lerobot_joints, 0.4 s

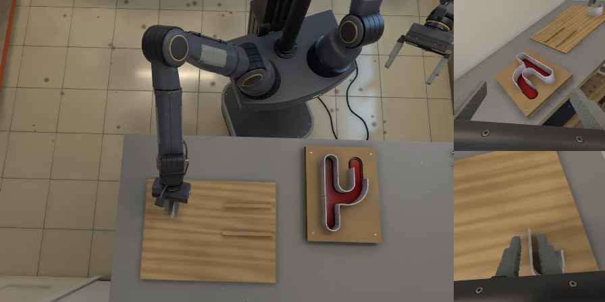R joints 87 21 50 103 127 -21 21, 422 -579 86, 50 -28 -82, -49 -87 0, 22. L joints 6 -40 -15 130 38 63 67, 283 199 316, 62 -67 -41, -78 -47 -42, 110. Torso joints 523. Base. Camera 503 -416 1181, -18 6 -98, 31 95 0
{"right_j1.pos": 86.9, "right_j2.pos": 20.7, "right_j3.pos": 50.0, "right_j4.pos": 103.3, "right_j5.pos": 126.7, "right_j6.pos": -21.2, "right_j7.pos": 20.9, "right_grip.pos": 20, "left_j1.pos": 6.1, "left_j2.pos": -40.3, "left_j3.pos": -15.2, "left_j4.pos": 130.4, "left_j5.pos": 37.8, "left_j6.pos": 63.0, "left_j7.pos": 67.2, "left_grip.pos": 100, "t1.pos": 523.3, "forward.pos": 0.0, "left.pos": 0.0, "turn_left.pos": 0.0}

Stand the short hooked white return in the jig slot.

{"right_j1.pos": 82.2, "right_j2.pos": 22.8, "right_j3.pos": 43.3, "right_j4.pos": 104.4, "right_j5.pos": 120.2, "right_j6.pos": -17.3, "right_j7.pos": 27.0, "right_grip.pos": 20, "left_j1.pos": 6.1, "left_j2.pos": -40.3, "left_j3.pos": -15.2, "left_j4.pos": 130.4, "left_j5.pos": 37.8, "left_j6.pos": 63.0, "left_j7.pos": 67.2, "left_grip.pos": 100, "t1.pos": 523.3, "forward.pos": 0.0, "left.pos": 0.0, "turn_left.pos": 0.0}
